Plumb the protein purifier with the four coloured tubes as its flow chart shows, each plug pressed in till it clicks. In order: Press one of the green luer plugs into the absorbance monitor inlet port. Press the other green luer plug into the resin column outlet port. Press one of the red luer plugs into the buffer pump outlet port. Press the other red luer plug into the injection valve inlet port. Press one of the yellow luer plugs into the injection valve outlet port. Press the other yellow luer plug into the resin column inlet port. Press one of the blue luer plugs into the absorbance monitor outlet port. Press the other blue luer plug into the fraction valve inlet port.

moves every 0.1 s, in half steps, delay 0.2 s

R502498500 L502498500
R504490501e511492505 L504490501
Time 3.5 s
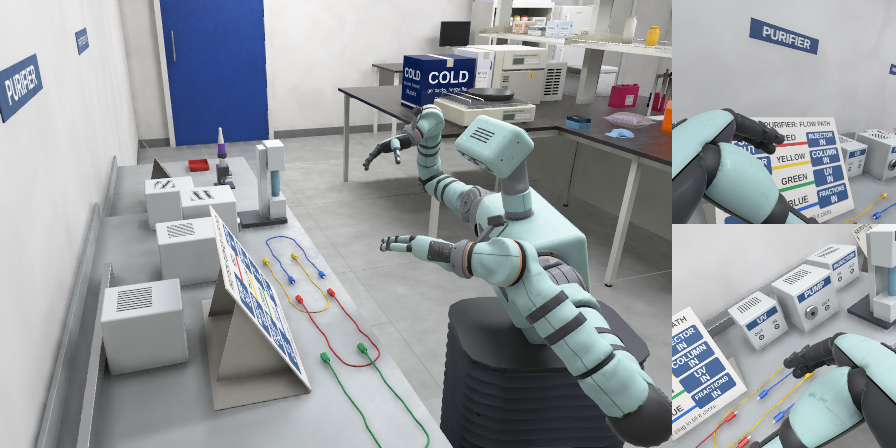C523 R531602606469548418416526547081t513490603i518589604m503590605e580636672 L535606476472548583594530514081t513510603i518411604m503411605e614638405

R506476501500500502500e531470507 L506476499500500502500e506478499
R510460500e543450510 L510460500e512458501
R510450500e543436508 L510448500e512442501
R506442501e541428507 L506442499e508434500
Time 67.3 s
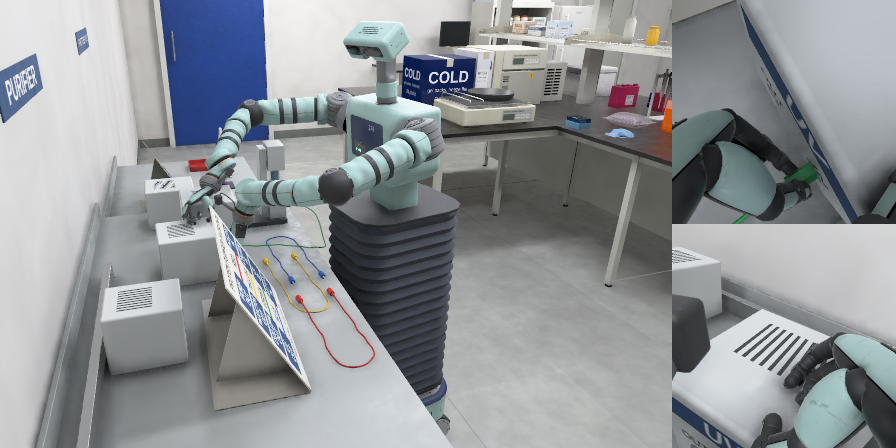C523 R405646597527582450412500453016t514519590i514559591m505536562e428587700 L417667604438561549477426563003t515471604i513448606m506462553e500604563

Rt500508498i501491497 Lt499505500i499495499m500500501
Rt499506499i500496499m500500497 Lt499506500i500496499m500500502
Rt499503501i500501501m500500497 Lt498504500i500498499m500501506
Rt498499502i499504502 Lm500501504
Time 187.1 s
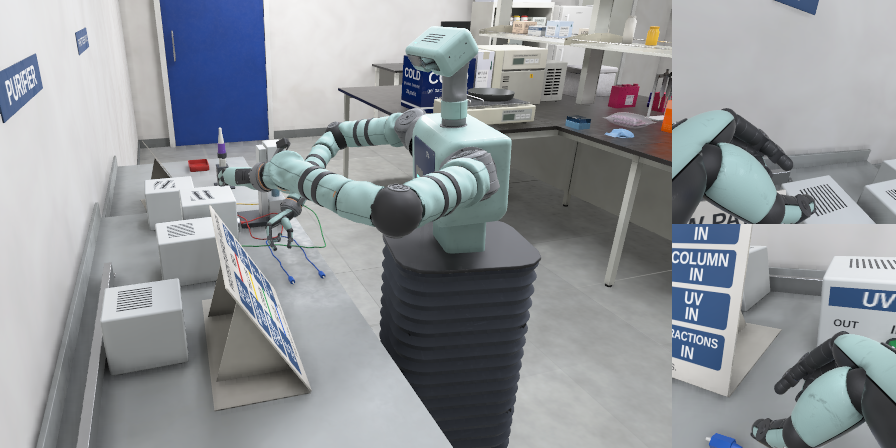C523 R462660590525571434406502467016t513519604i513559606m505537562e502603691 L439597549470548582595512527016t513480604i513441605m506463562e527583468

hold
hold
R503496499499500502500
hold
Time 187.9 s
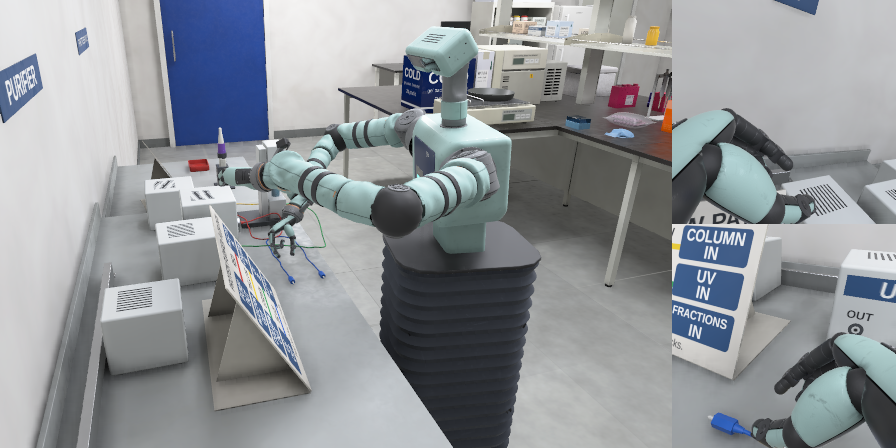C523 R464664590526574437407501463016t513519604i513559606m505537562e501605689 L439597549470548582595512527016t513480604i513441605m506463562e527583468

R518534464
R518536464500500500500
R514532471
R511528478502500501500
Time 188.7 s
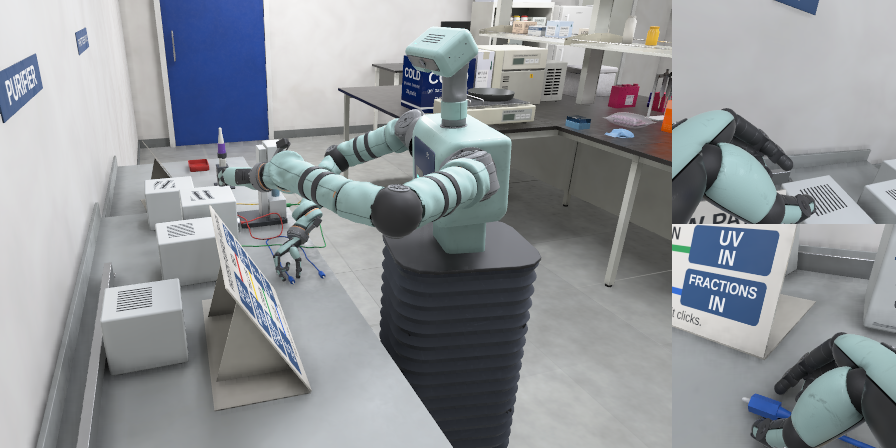C523 R469677579526574438407501462016t513519604i513559606m505537562e502621681 L439597549470548582595512527016t513480604i513441605m506463562e527583468

Ri499500500
Rt499503500i499497500
Rt499505500i499494500
R502500501t500505500
Rt500505500i500493499
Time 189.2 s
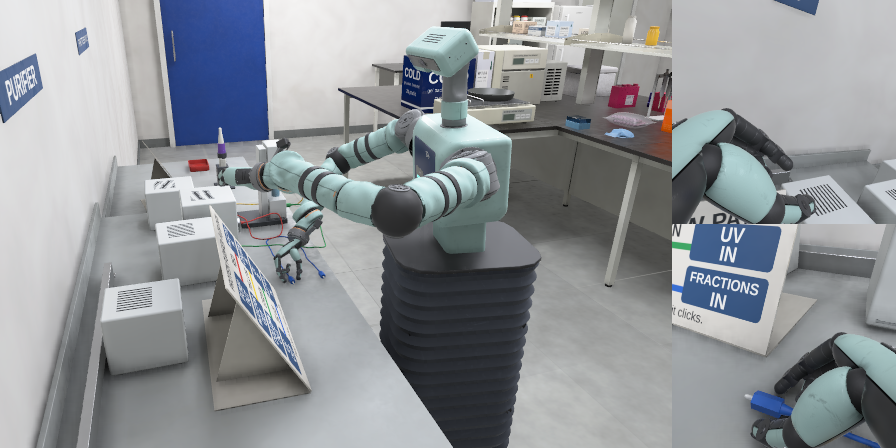C523 R469677578526574438407501462015t513520605i513559606m505537562e503622681 L439597549470548582595512527016t513480604i513441605m506463562e527583468

Rt500504500i500492499
Rt500504500
Rt499504500i500495500
Rt499505500i500495500
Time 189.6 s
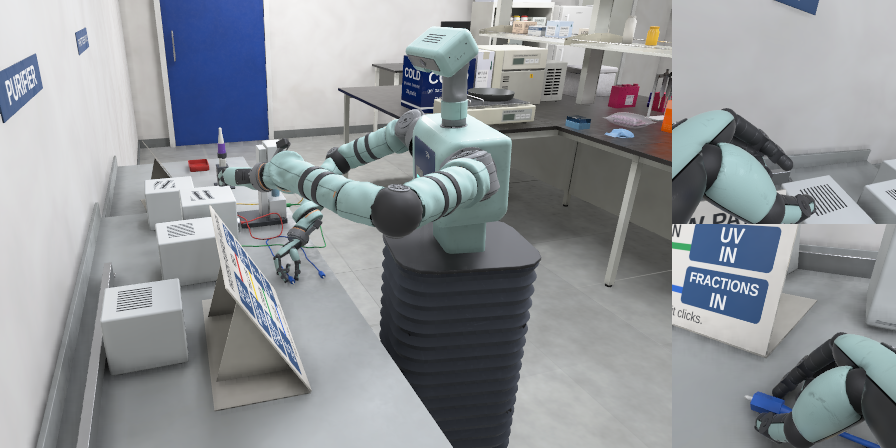C523 R469678578526574438407501462007t513525605i513553605m505537562e503622681 L439597549470548582595512527016t513480604i513441605m506463562e527583468

Rt499503499i500498499
Rt500508497i501492497m500500499
Rt500513495i502487495m500500497
Rt501515495i503486495
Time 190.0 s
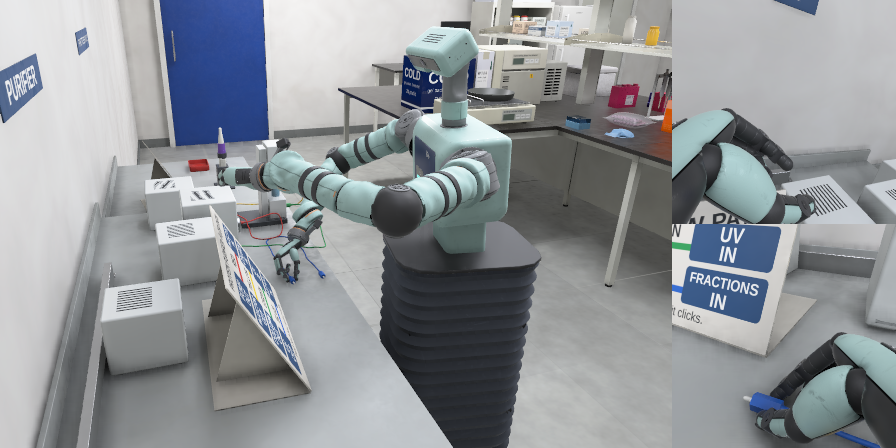C523 R469677578526574438407501462004t513527605i513550606m505537562e502622681 L439597549470548582595512527016t513480604i513441605m506463562e527583468

hold
Rm500500497
Ri501486494
Rm500500497
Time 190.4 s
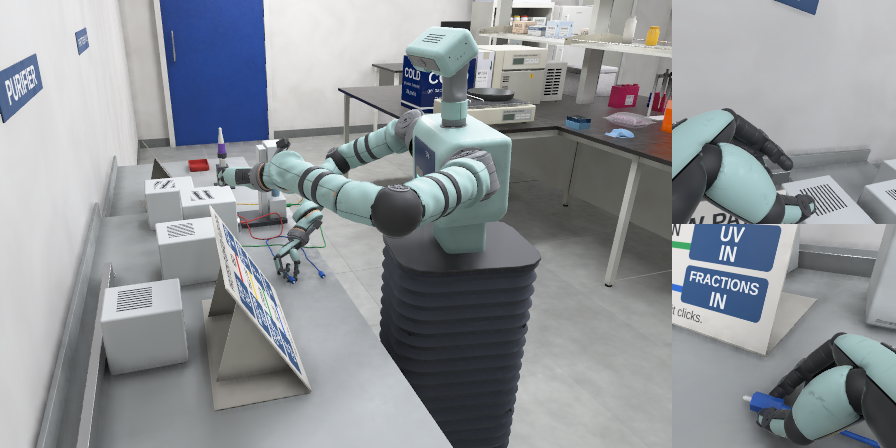C523 R469678579526574438407501462002t514528604i515549605m505537559e502622681 L439597549470548582595512527016t513480604i513441605m506463562e527583468

hold
Rm500500498
R501496503
R499480510m500500498
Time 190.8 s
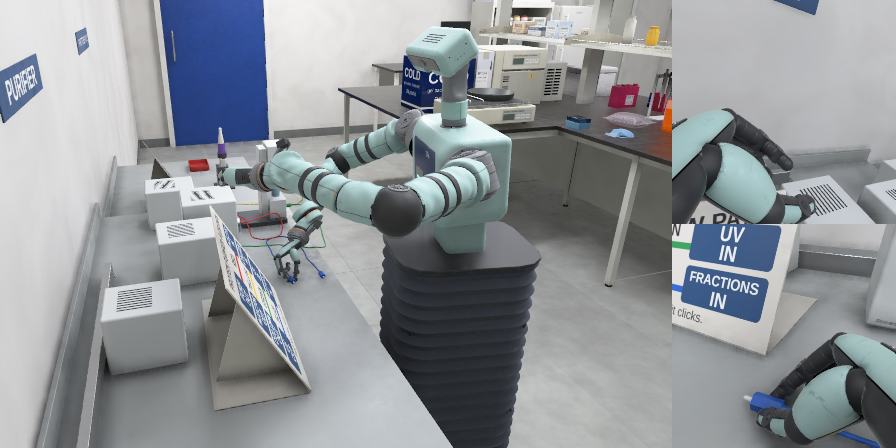C523 R469678578526574438407501462002t514528604i513548605m505537556e502622681 L439597549470548582595512527016t513480604i513441605m506463562e527583468

R492460516t501512496i502489496m500500498 L501498503
R485450520498506493500t500508498i501493498m500500498 L496500511
R477450524497512484500t500506498i501494498m500501498 L491504522500502500500
R472460520497518478500m500500499 L486508531501502498500
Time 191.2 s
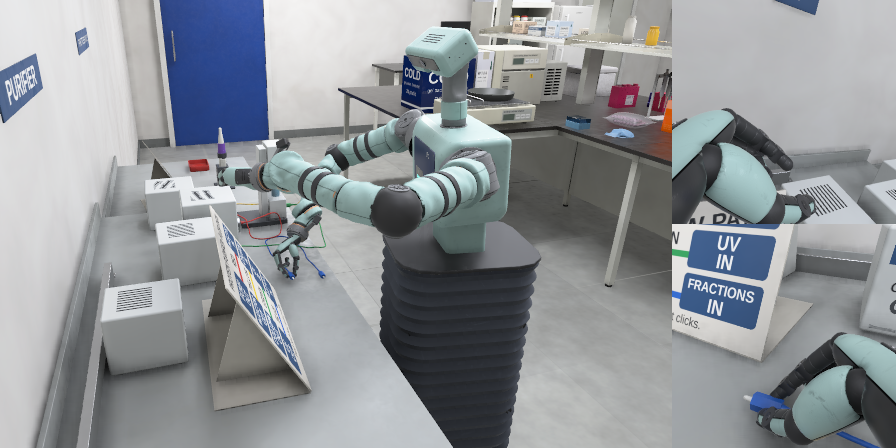C523 R467672581526574438407502463002t514528604i513548605m505537554e501616684 L439597549470548582595512527016t513480604i513441605m506463562e527583469

R470470515498522474500 L480510534501502498500
R471476511498524474500m500500501 L480508535501502498500
R473478512497524476500 L481506538
R475480511499524477500 L483504539501502498500
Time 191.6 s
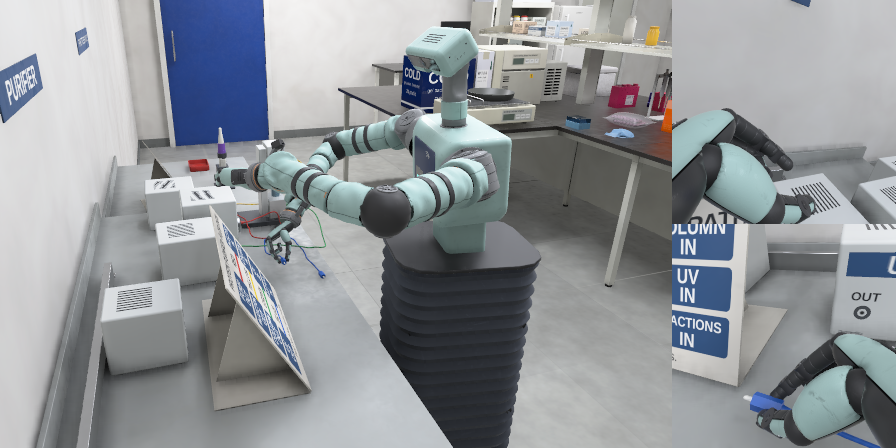C523 R461665585529567432404518477003t513527604i513549605m505537553e499609685 L435600556473548583596510526016t513480604i513441605m506463562e521585474

R478484510499526477500 L482504536
R479486508499526477500 L482504536499500497500
R479488506501526479500 L482504536
R481490506501528479500 L482506534497498497500
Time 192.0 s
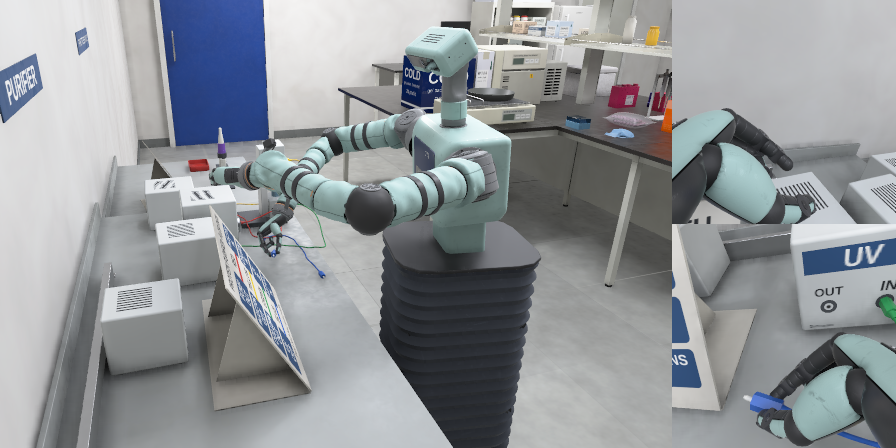C523 R455661587527561426407536495003t513528604i513549605m505538554e498606684 L430601564475548584597509524016t513480604i513441605m506463562e514586481

R481492506501528479500 L483508532497498497500
R481492506502528482500 L483510532497498497500
R484494505502530482500 L481512532497498497500
R485496506500530481500 L482512530497498497500
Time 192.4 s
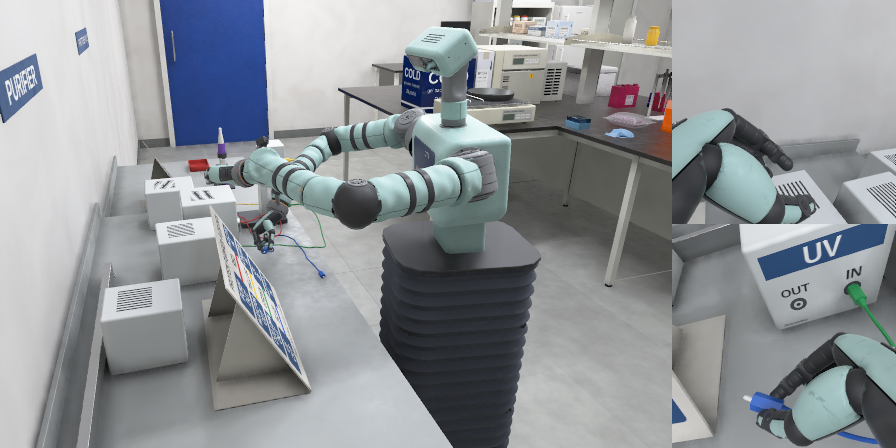C523 R450659588521557421415551514003t513528604i513549605m505538554e496606683 L425604572475551583597507525016t513480604i513441605m506463562e509586489

R488496504499530483500 L482514528497496497500
R491494503501530484500 L484516524495496496500
R491496501501532484500 L484516522494496498500
R493498502501532485500 L485516520494496498500
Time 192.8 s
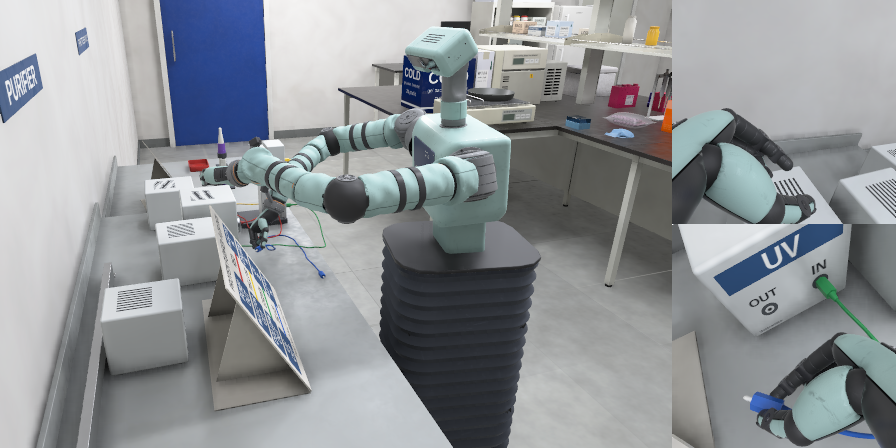C523 R446659589510555417428562532003t513528604i513549605m505538554e495605681 L420608579475554581596504526016t513480604i513441605m506463562e505587497

R494498500500532487500t501507498 L485520518495496496500
R492502499499532489500 L486524516495496496500
R489504501501534492500 L487528513495494496500
R485508501499534496500 L489534507495494496500
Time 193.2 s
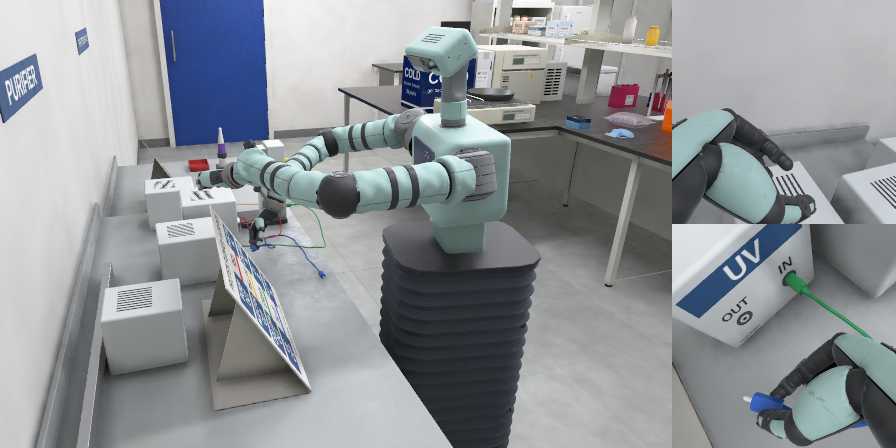C523 R443659590495555416446569548003t513528604i513549605m505538554e494606678 L416613583475558578596503529016t513480604i513441605m506463562e502588504

R482512503501534498500 L491540503495496496500
R478514503501536498500 L494548500495496496500
R473516504500536500500t501508498i501492497 L494552498494494498500
R473518504501532503500t501507498i501493498 L496550499494496498500
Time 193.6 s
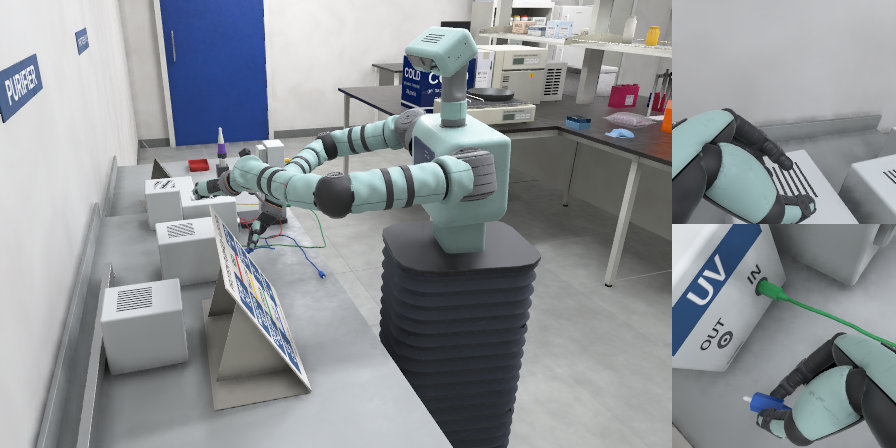C523 R438662591476555420463571560003t513528604i513549605m505538554e493609674 L413622585475561575595501532016t513480604i513441605m506463562e501592509

R475516506503528503500t501509498i501492497m500500499 L499550497495496496500
R482510504502520501500t501510497i501490497 L501548496
R491504501502512501500t501508498i501491497 L501542496
R496500501t501506498i501494498 L503524499
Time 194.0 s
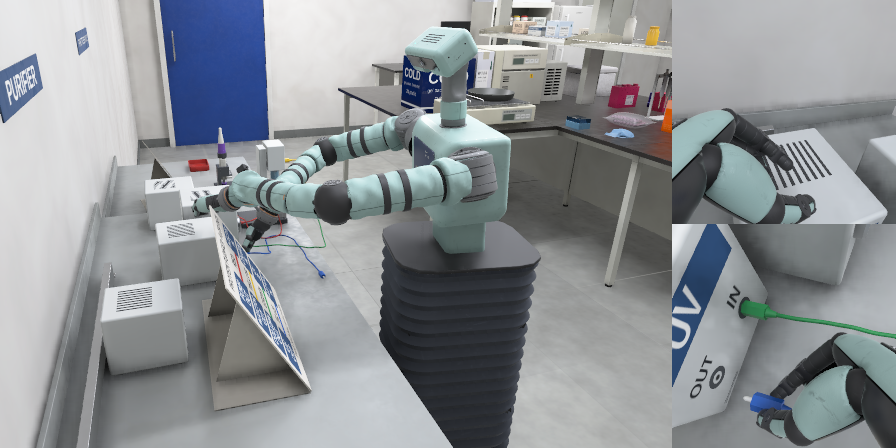C523 R431666592458555428477570567003t513528604i513549605m505538554e492612669 L412634584474565571594500534016t513480604i513441605m506463562e501597512

hold
Rm500500501 L504498499
hold
hold
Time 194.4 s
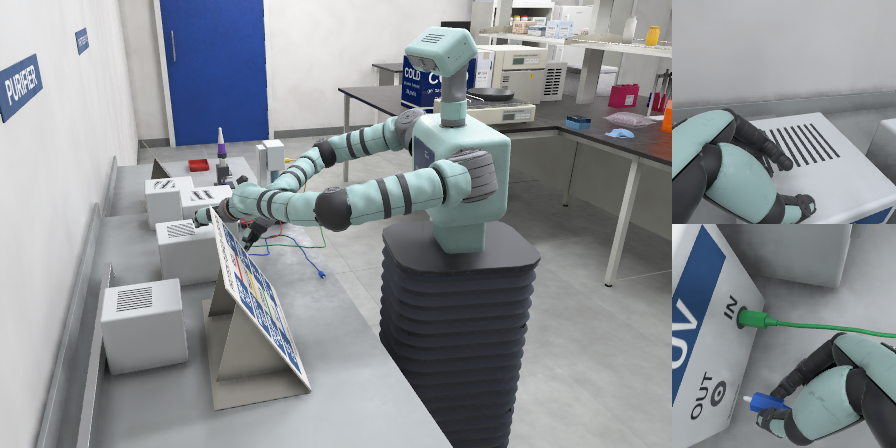C523 R430667593455556430479570569003t514528604i513549605m505538553e492612668 L412639584474565571594500535016t513480604i513441605m506463562e501600513

hold
hold
R501496498 L503496497
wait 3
R497498495 L504506499
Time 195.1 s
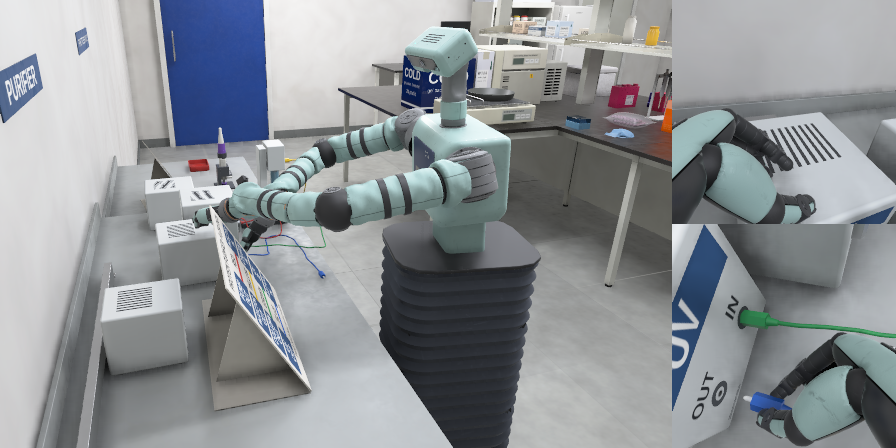C523 R430667592455556430479570569003t514528604i513549605m505538554e491612668 L412639584474565571594500535016t513480604i513441605m506463562e501599513

R490498491497500501500 L504516499
R489498490 L503518499
R490498492499500502500 L502516501
R491496495 L504514499
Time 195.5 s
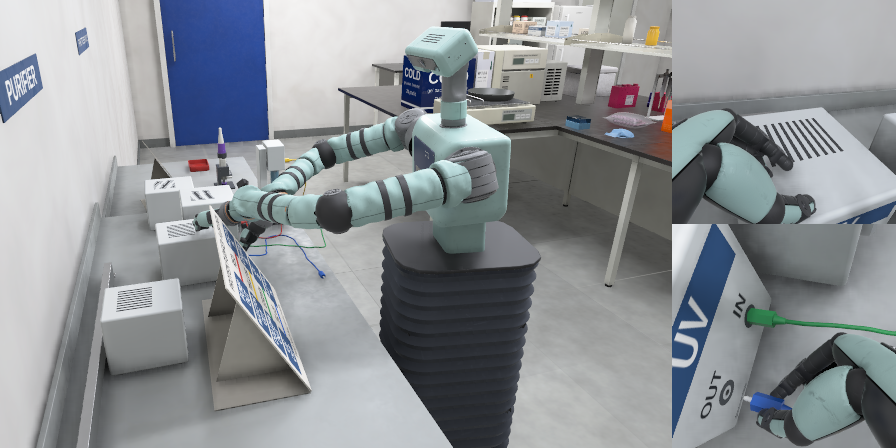C523 R428667591455555429479571568003t514528604i513549605m505538554e491612666 L412642584474565571594500535016t513480604i513441605m506463562e501602513

R493496496 L504514499
R492498497
R492500497
R492498497 L502512501t497502501
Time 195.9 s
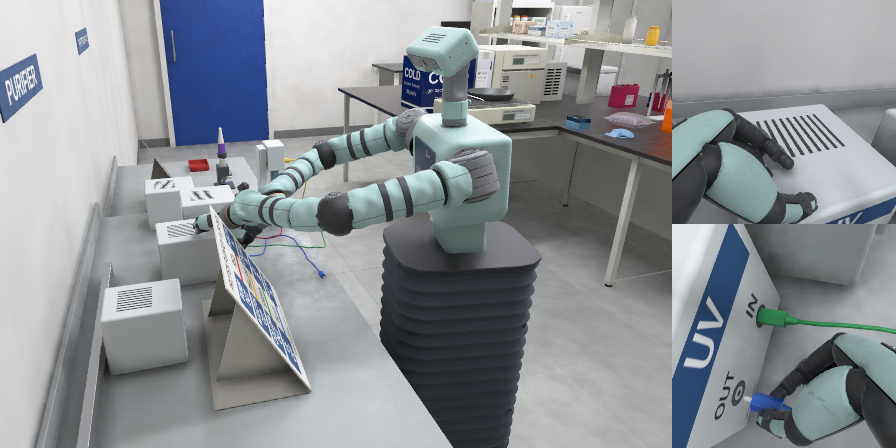C523 R426667590455554429478570568003t514528604i513549605m505538554e491612664 L412643584473564572594501535015t515480604i514440605m506463562e502603514

R494498498 Li498501500
Lt496502501
hold
Lt495503500i497501499
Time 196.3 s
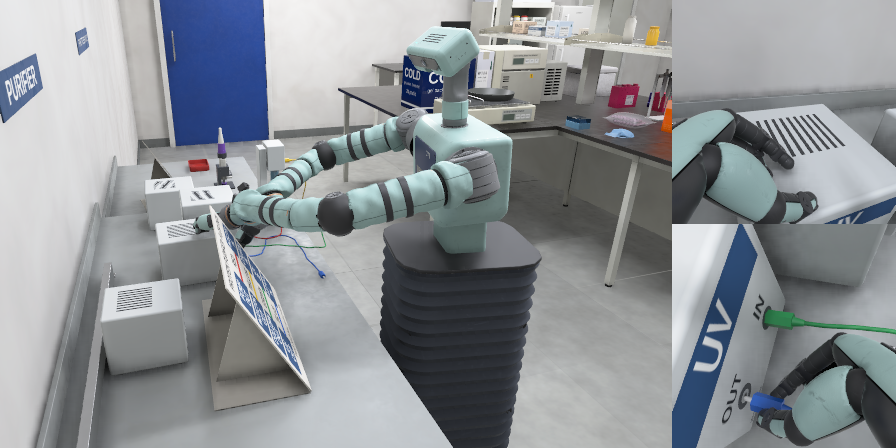C523 R425667589455554429478570568003t514528604i513549605m505538554e490613663 L412643584473564572594501534015t515479605i514440606m506463562e502603514

hold
Lt494503500
Lt494504500
R498498499 Li497502500
R497498501 Lt494504500
hold
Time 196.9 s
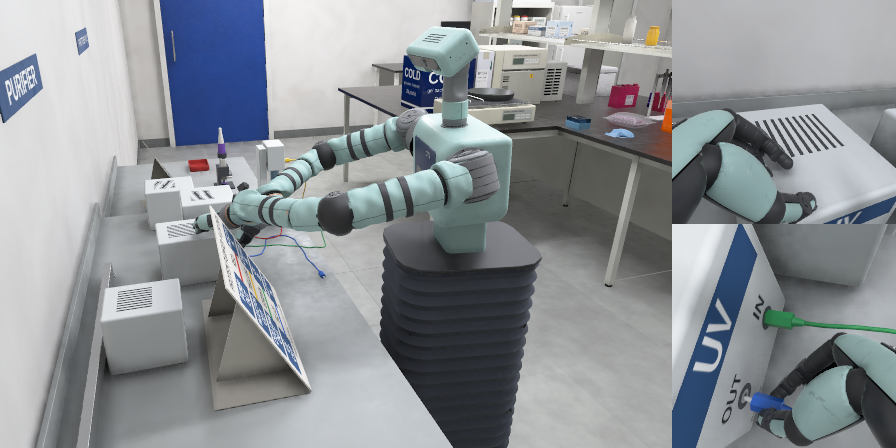C523 R425667590455554429479570568003t514528604i513549605m505538554e490613663 L412643584474564572594501534015t514479604i513440605m506463562e502603514

Lt494504500
hold
Lt493504500
R499498497t501510497i502489496 Li497502499
R497500497t502516495i503483493
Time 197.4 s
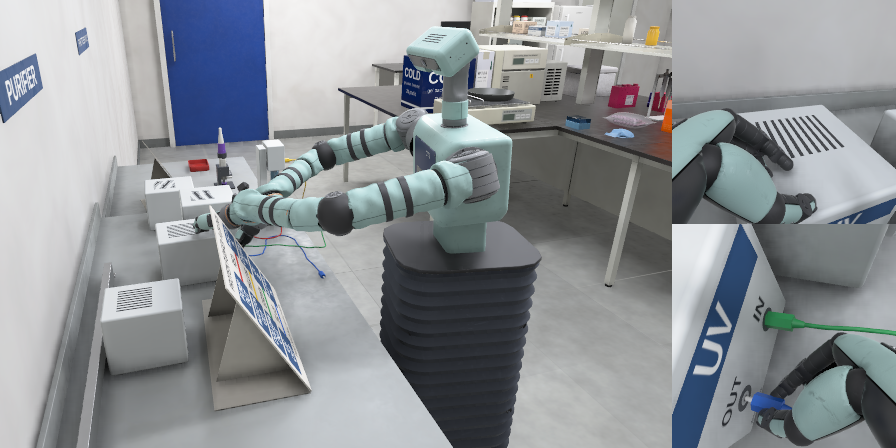C523 R425667590455554429479570568003t514528604i513549605m505538554e490613663 L412643584473564572594501534016t514480604i513441605m506463562e502603514

R495500496
R493498496t502518494i503481492m500500499 Lt493505500
R491496495t503522491i504478489
R487496494t504525489i505475487
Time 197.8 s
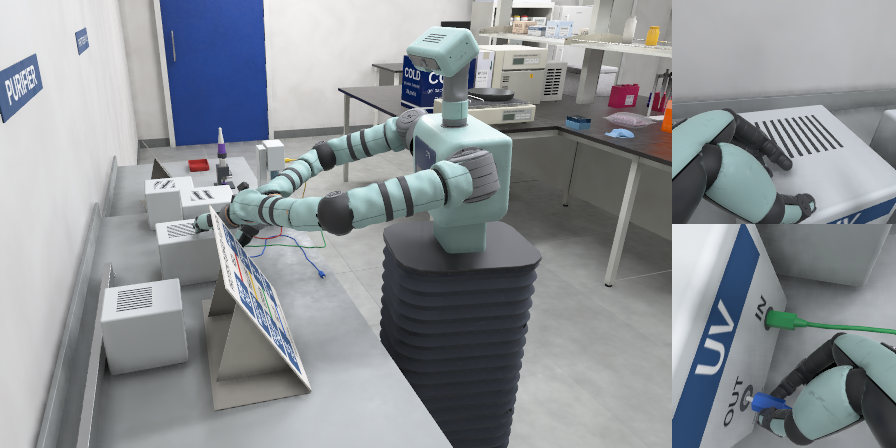C523 R424668589455554429479570568002t513529604i514549605m505538554e490613662 L412643584473564572594501534015t513480604i512440605m506463562e502603514

R486494491t505527487i503471483 Li498503500
R487494489t507530484i506468480
R487496489t509533482i508466478 Li499503500
Lt493506501
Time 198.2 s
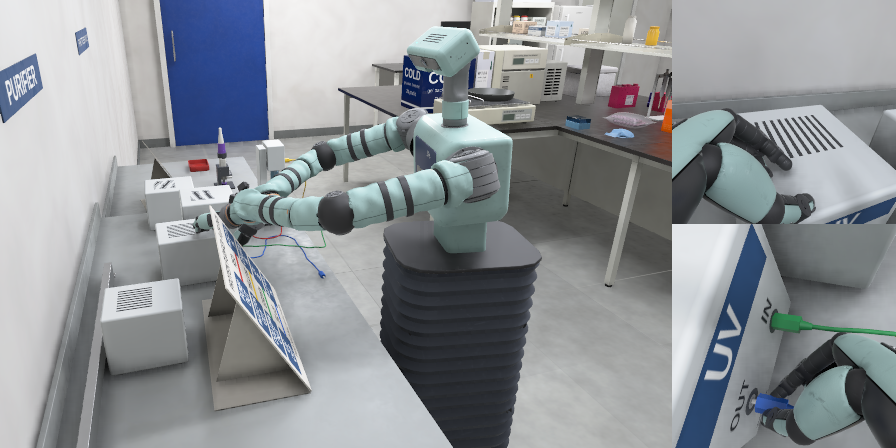C523 R423667589455555429479570568000t510530604i513549605m505538553e490613661 L412643584473564572594501534015t513480604i512440605m506463562e502603514

Rt510532482
Li499504499
Lt493508500
Lt493508500
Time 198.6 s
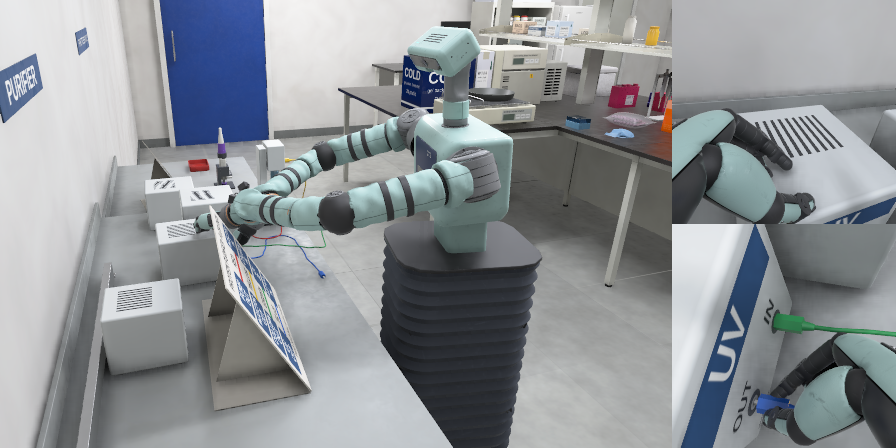C523 R422668589455555429479570568000t510531603i513549605m505538553e490613660 L412643584473564572594501534015t513479605i512440606m506463562e502603514

hold
R491494489 Lt493508500i499504499
R492492487t512531482 Lt493509500
R492492487
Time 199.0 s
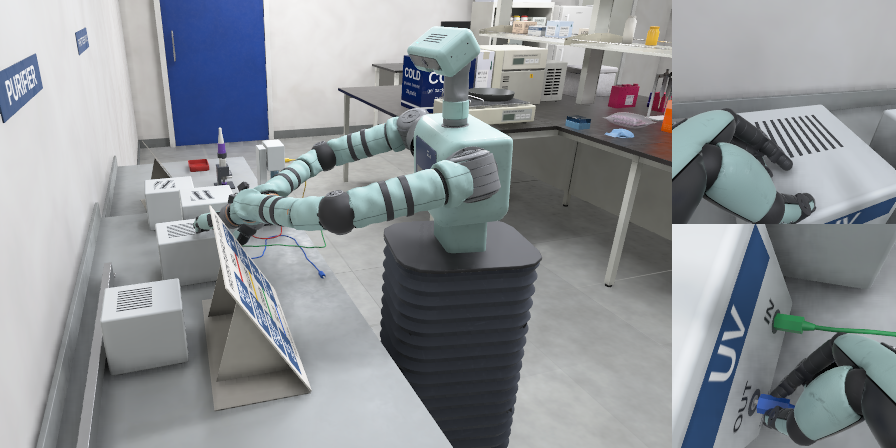C523 R422667589455555429479570568000t509531603i513549605m505538553e490612660 L412643584473564572594501534015t513479604i512440605m506463562e502603514

Rt507532481
Li499504499
hold
R494496492 Lt492508501
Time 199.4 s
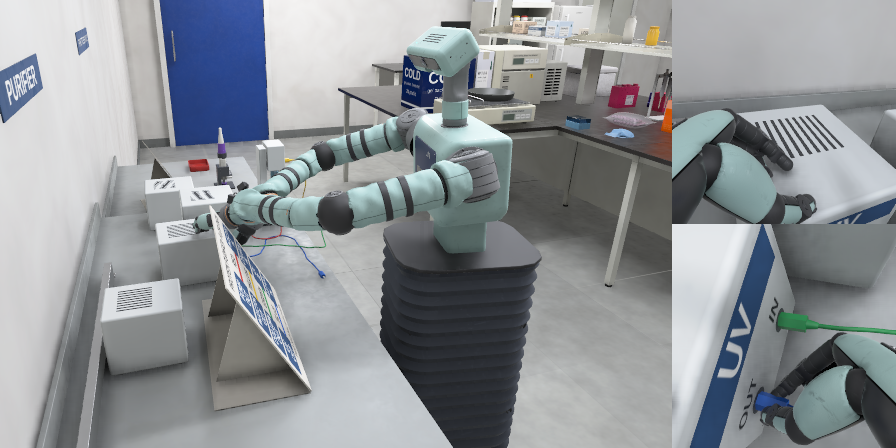C523 R422667588455555429479570568000t511531603i513550605m505538553e489612660 L412643584473564572594501534016t513480604i513441605m506463562e502603514

Lt495505501i500503500
Lt499498500i501505499m500500499
R497496495 Lt499492498i501508498m500500497
R504498499 Lt499494499i500506499
R508498503 Lt498496499i499502500m500500497
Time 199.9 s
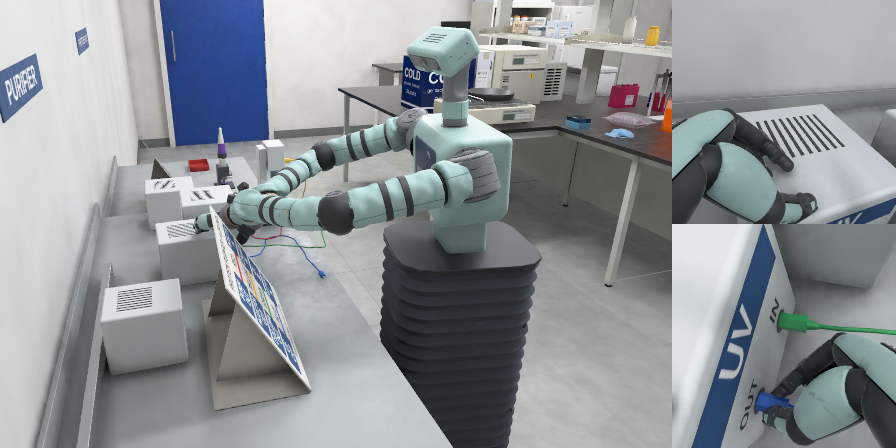C523 R422667588455555430479570568000t511532603i513550605m505538553e489612660 L412643584473564572594501535014t515480605i514443605m506463562e502603514

R506498500500498500500 Lt497498500i499498501m500500497
Lt497500500i499496501
Lt497500500m500500499
Rt503532481 Lt497501500i499495501m500500501
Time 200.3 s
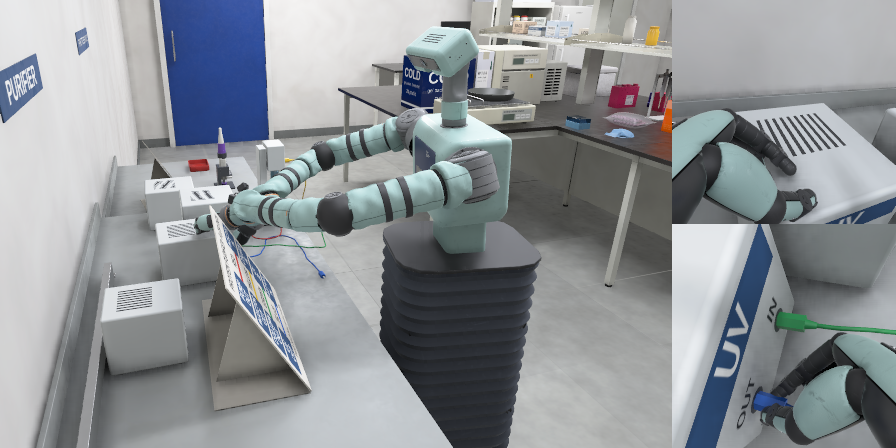C523 R422667588455555429478570568000t513531603i513550605m505538553e490612661 L412643584473564572594500534010t516478604i514448604m506463558e502603514

Rt501518493i504480492 Lm500500502
Rt501500500i500499500 Lt497502500
Rt500499500i500501500 Li499494501m500500502
Rt500498500i500501500
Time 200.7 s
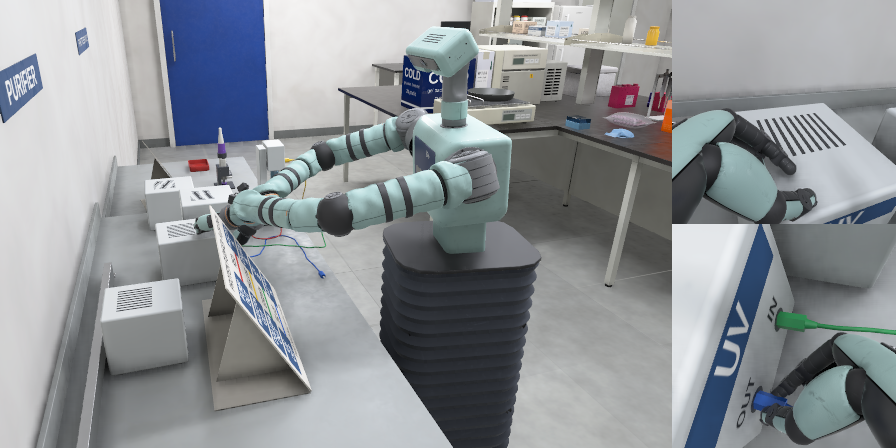C523 R422667588455555429478570568001t513530604i513551606m505538553e490612661 L412643584473564572594500535009t516477604i514447604m506463559e502603514

Ri500501499
Rt500498499i500501499 Lm500500501
R499498502t500495500i500503499m500499503
Ri500504500m500498504
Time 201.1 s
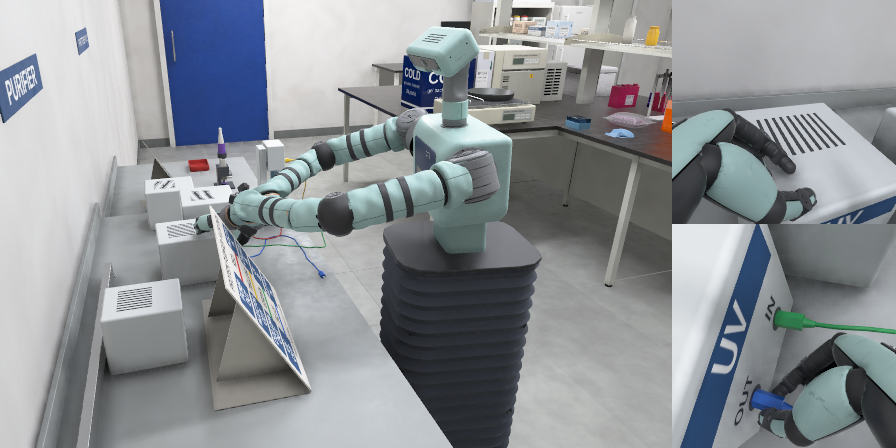C523 R423667588455555429478570568004t513528604i513553605m505538553e490612661 L412643584473564572594500535009t516477604i514447603m506463560e502603514

R508494509t500493501i500506500m500499506 L501502503
R520484521t500494501i500504500 L501486503
R532468532500498500500 L505464504499500496500
R539448536501492498500m500500502 L515438507502500494500t499502501i499498501m500500502
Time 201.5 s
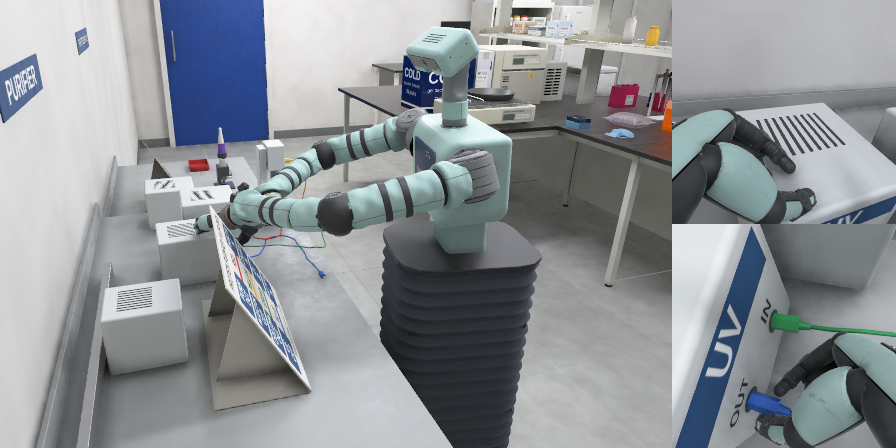C523 R424666590455555429478570568011t513523604i513558605m505536558e490612662 L412643584474565571594500535011t515477604i514445604m506464561e502603514

R544430533502486494500m500500502 L527420509508500490500
R542418526503480492500 L535410508514500484500
R541420524501474492500m500500502 L539406498517504480500
R541434528500470494500 L539408485519510481500
